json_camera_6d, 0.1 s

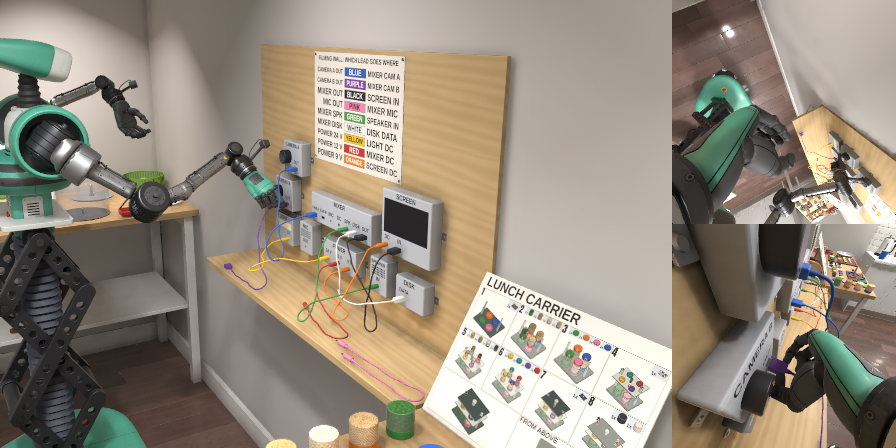R -173 -49 2093, 43 78 46, 49 23 -84, 8, tips 20 30 108, 18 61 109, 7 45 62, -10 44 55, -22 42 51. L -668 -344 2378, 78 36 -51, 6 -85 -52, 20, tips 15 -29 124, 21 -64 125, 4 -65 125, -12 -65 122, -28 -67 109. Base. Camera 737, 1 -96 -28
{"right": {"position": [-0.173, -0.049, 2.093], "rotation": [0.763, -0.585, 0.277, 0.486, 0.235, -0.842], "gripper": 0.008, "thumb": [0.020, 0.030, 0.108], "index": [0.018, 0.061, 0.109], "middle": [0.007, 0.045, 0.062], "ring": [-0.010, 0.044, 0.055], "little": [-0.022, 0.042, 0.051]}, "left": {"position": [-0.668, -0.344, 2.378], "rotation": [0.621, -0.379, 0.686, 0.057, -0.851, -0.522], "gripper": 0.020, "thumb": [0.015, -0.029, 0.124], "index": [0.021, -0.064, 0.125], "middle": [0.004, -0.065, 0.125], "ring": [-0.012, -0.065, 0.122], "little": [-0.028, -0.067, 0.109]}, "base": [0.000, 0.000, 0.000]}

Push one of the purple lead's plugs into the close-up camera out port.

{"right": {"position": [-0.173, -0.050, 2.090], "rotation": [0.764, -0.584, 0.274, 0.484, 0.238, -0.842], "gripper": 0.000, "thumb": [0.023, 0.055, 0.092], "index": [0.023, 0.038, 0.092], "middle": [0.007, 0.045, 0.062], "ring": [-0.010, 0.044, 0.055], "little": [-0.021, 0.042, 0.051]}, "left": {"position": [-0.667, -0.344, 2.378], "rotation": [0.622, -0.378, 0.686, 0.058, -0.851, -0.522], "gripper": 0.020, "thumb": [0.015, -0.029, 0.124], "index": [0.021, -0.064, 0.125], "middle": [0.004, -0.065, 0.125], "ring": [-0.012, -0.065, 0.122], "little": [-0.028, -0.067, 0.109]}, "base": [0.000, 0.000, 0.000]}
